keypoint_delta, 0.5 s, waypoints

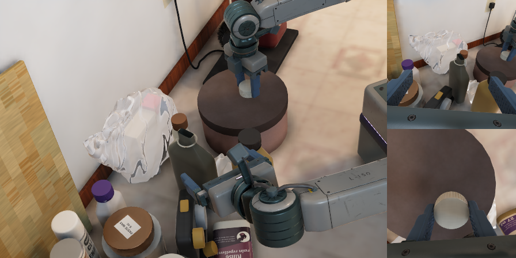R 4 917 1010, 0 100 0, 59 0 -81, 47. L -68 726 599, -44 38 81, 89 4 46, 110. Camera 1110, -11 72 69, 99 15 0

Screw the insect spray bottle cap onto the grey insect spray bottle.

R449421426484500444518500557 L500500500
